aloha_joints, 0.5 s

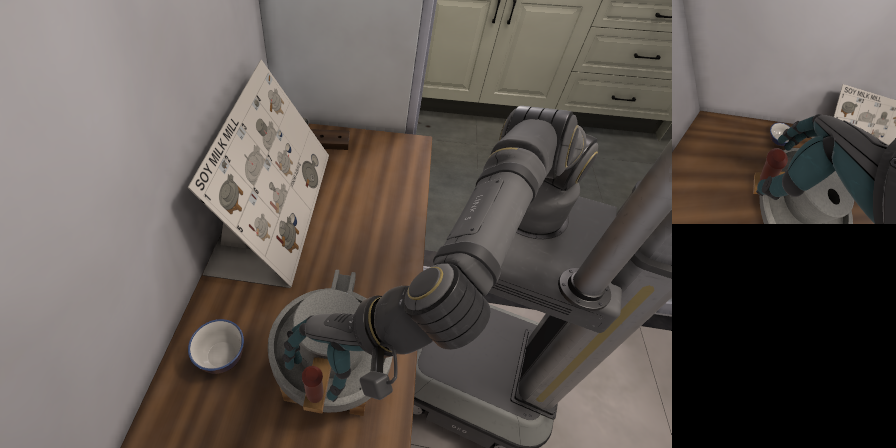R joints -71 46 17 49 -54 74 115, 281 573 227, 10 40 -91, 97 -26 -1, 53, tips 13 5 105, 20 71 106, 5 71 106. Torso joints 506. Base. Camera 157 753 761, 29 -59 -75, -90 -43 -1
[-1.238, 0.810, 0.304, 0.856, -0.944, 1.287, 2.009, 0.66, 0.013, 0.005, 0.105, 0.020, 0.071, 0.106, 0.005, 0.071, 0.106, 0.506, 0.000, 0.000, 0.000]

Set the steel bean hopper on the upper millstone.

[-1.109, 0.431, 0.315, 1.289, -0.865, 1.223, 2.029, 0.85, 0.013, -0.001, 0.105, 0.020, 0.080, 0.105, 0.005, 0.080, 0.106, 0.506, 0.000, 0.000, 0.000]
